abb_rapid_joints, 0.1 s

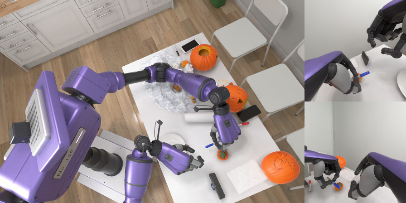R joints 66 -8 -80 100 -4 -104 115, 707 268 213, 48 40 -78, 85 -43 31, 14, tips 29 53 196, 30 111 198, 11 76 130, -18 70 115, -38 68 104. L joints 43 45 -22 94 80 -77 -14, 792 393 126, -9 -24 -97, -76 64 -9, 0, tips 30 -65 196, 33 -92 198, 11 -77 115, -18 -74 102, -38 -71 93. Torso joints 402. Camera 754 65 1489, -30 30 -91, 90 40 -17
T_ROB_R: MoveAbsJ [65.9,-7.8,-80.3,100.5,-3.9,-104.2,114.7], vmax, fine, tool0;
T_ROB_R: g_MoveTo 14.5;
T_ROB_R: Set_thumb [28.8,52.9,195.6];
T_ROB_R: Set_index [29.7,111.4,197.9];
T_ROB_R: Set_middle [11.3,75.9,130.0];
T_ROB_R: Set_ring [-17.5,70.4,115.4];
T_ROB_R: Set_little [-37.6,68.3,104.0];
T_ROB_L: MoveAbsJ [42.8,45.2,-22.1,93.8,79.8,-76.8,-13.8], vmax, fine, tool0;
T_ROB_L: g_MoveTo 0.0;
T_ROB_L: Set_thumb [29.9,-65.4,196.1];
T_ROB_L: Set_index [32.9,-92.2,198.4];
T_ROB_L: Set_middle [11.1,-77.5,114.6];
T_ROB_L: Set_ring [-17.6,-73.6,102.4];
T_ROB_L: Set_little [-38.0,-71.2,92.8];
Set_torso [401.9];

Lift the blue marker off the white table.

T_ROB_R: MoveAbsJ [65.9,-7.8,-80.4,100.5,-4.0,-104.2,114.8], vmax, fine, tool0;
T_ROB_R: g_MoveTo 14.4;
T_ROB_R: Set_thumb [28.9,53.0,195.6];
T_ROB_R: Set_index [29.5,111.2,197.9];
T_ROB_R: Set_middle [11.0,76.0,130.3];
T_ROB_R: Set_ring [-17.9,70.6,115.5];
T_ROB_R: Set_little [-36.8,69.0,104.3];
T_ROB_L: MoveAbsJ [40.4,46.6,-21.0,100.5,75.7,-74.4,-2.4], vmax, fine, tool0;
T_ROB_L: g_MoveTo 0.1;
T_ROB_L: Set_thumb [32.9,-83.4,187.1];
T_ROB_L: Set_index [34.9,-77.2,189.4];
T_ROB_L: Set_middle [11.1,-77.5,113.6];
T_ROB_L: Set_ring [-17.8,-73.7,102.1];
T_ROB_L: Set_little [-36.9,-72.2,91.8];
